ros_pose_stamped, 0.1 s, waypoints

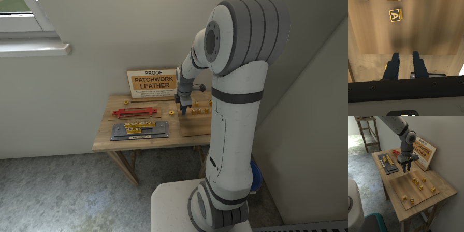R 501 37 866, 0 1 -100, -99 -12 0, 24. Camera 1 141 1419, 64 -7 -76, -11 -99 0
pose: {position: {x: 0.5011, y: 0.0371, z: 0.8663}, orientation: {x: -0.747, y: 0.665, z: 0.002, w: 0.003}}
gripper: {position: 0.0243}

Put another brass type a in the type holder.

pose: {position: {x: 0.5202, y: -0.0254, z: 0.8603}, orientation: {x: -0.755, y: 0.655, z: -0.002, w: 0.001}}
